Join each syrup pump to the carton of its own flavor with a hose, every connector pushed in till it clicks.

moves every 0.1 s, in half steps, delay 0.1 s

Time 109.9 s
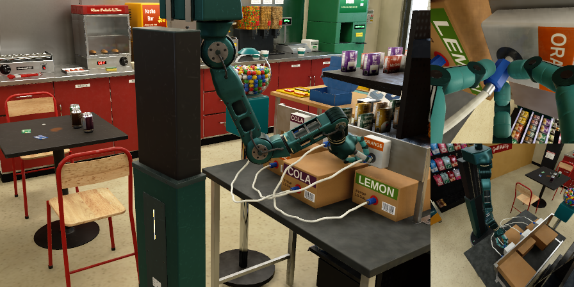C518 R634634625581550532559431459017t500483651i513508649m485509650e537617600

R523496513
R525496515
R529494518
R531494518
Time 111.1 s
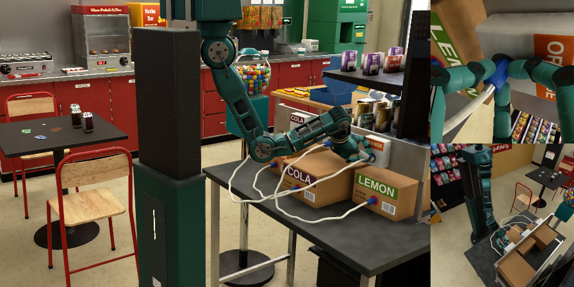C518 R637634627581550531559431459016t500483650i513508649m485508650e539616600

hold
hold
hold
R498500498
R496500496
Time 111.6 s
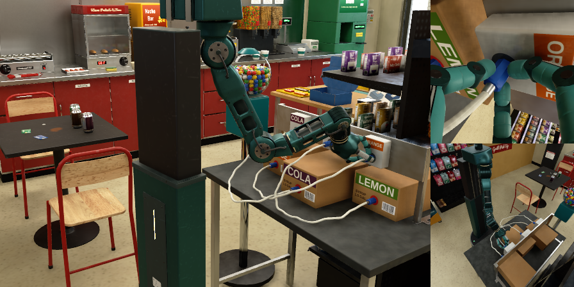C518 R637634627581550532559430459016t500483650i513508649m485508650e539617600

hold
hold
Rt500506495i500500504m515491490
Rt500483499m491505498
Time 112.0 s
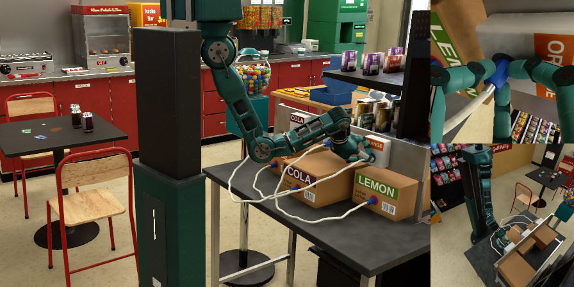C518 R637634627581550532559430459016t500483651i513508649m485508650e539617600

Rt500483498i500500503
Rt500483498m490506498
Rt500496500m489506501
Rt500505502m496502503
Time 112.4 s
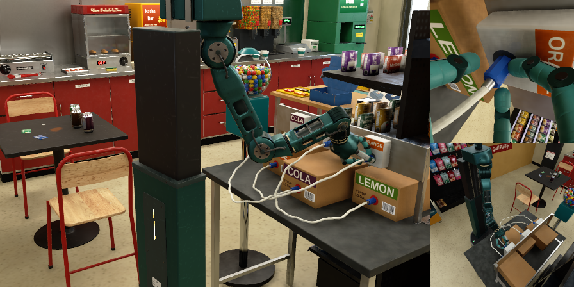C518 R636634626581550532559431459035t500465649i514508652m477513648e539617600

Rt500508503m499500504
Rt500506503m502499503
hold
Rm502499501
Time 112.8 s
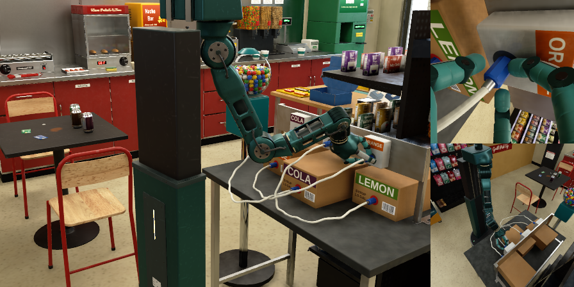C518 R636634626581550532559431459032t500472652i514508652m475515652e539617600

hold
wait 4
R502500502
hold
hold
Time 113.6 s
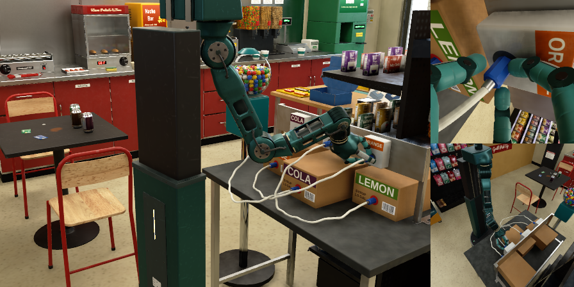C518 R637634626581550532559431459031t500473652i514508652m476514652e539617600

hold
R486486497t500497500i512507500m497501500
R470470494t500492500i517510500m493504500
R456456490506504500500t500486500i521512500m488507500
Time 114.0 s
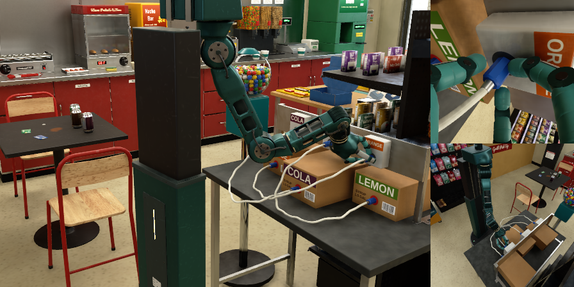C518 R636633626581550532559431459032t500472652i515509652m476514652e538617600

R447444487516506503500t500483500i519511500m485509500
R449438485530510506500t500482500i518510500m484509500
R457438484540514508500t500482500i517510500m483510500
R465442482545516512500m488507500
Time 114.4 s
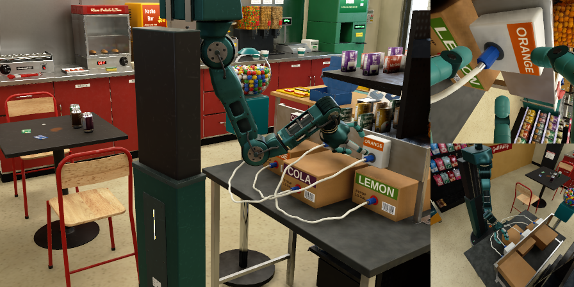C518 R625622623581548533558437448073t500454653i538522653m462522653e533619598

R471446480547514514500
R477448481545512518500
R479448479545512520500
R479448479545510522500
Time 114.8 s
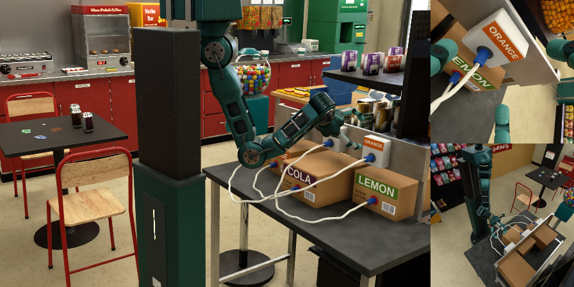C518 R618609619580545540557466425099t500442653i550529653m450529653e532619594

R479446477545508522500
R479446475543506522500
R479446475543506524500
R479446475545506526500
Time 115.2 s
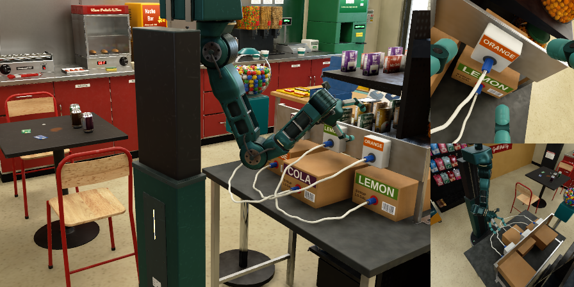C518 R613597615575543549554502416100t500442653i550529653m450529653e534618588

R479448475543504526500
R479448475543504526500
R481448475543504524500
R481452477539502522500
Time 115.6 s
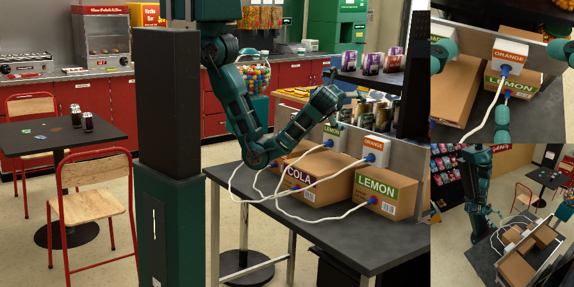C518 R609585609569540560546540421100t500442653i550529653m450529653e536616582

R483460481533502520500
R489470485525502515500
R493478490517502511500
R496488496510500505500
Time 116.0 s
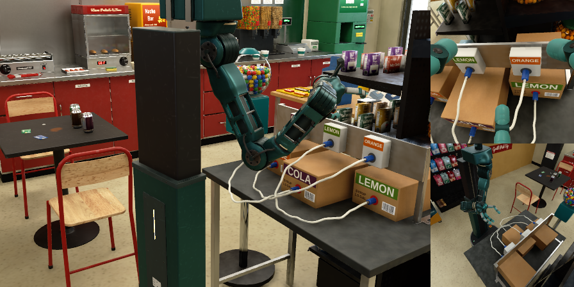C518 R605577605565535568538563432100t500442653i550529653m450529653e535615579

hold
hold
hold
hold
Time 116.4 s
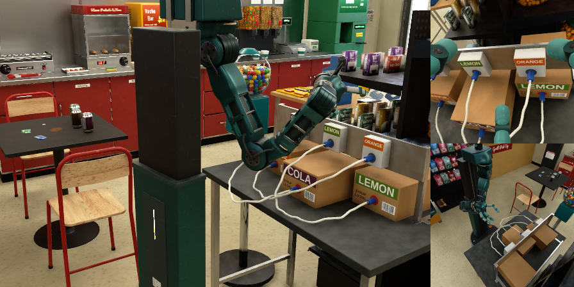C518 R604575604564532570535569436100t500442653i550529653m450529653e535615578

hold
hold
hold
hold
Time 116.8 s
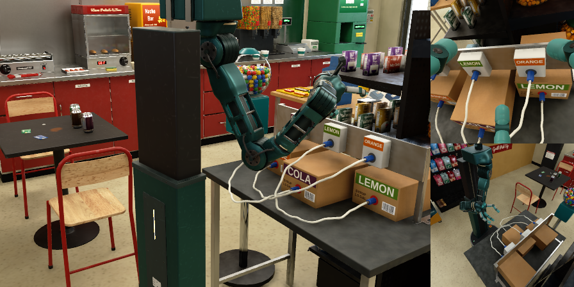C518 R604575605564532570535568436100t500442653i550529653m450529653e535615578

hold
hold
hold
hold
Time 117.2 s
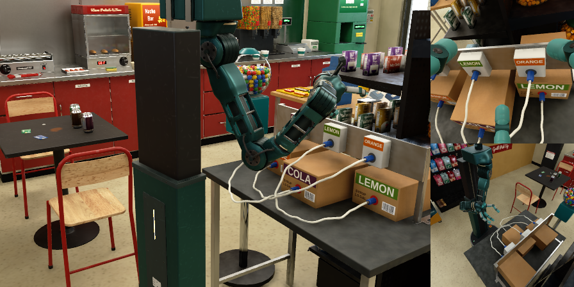C518 R604575605564532570535568436100t500442653i550529653m450529653e535615578

done
